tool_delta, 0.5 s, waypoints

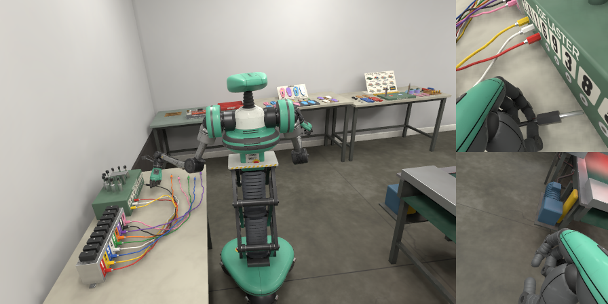R 495 732 1861, -9 94 32, 99 12 -8, 7, tips 18 31 106, 18 63 108, 6 43 74, -10 40 66, -22 39 60. L -606 923 1602, -34 94 7, -8 -11 99, 0, tips 18 -36 106, 19 -52 109, 7 -45 62, -10 -43 55, -22 -42 50. Base. Camera 1766, -4 40 91, 100 9 0

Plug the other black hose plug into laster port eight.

R500500500500500500501t500500501i500500500m500500500r500500499l500500500 L499499503503500492501t502486493i504515489m500500500r500500500l500500499 B500500500
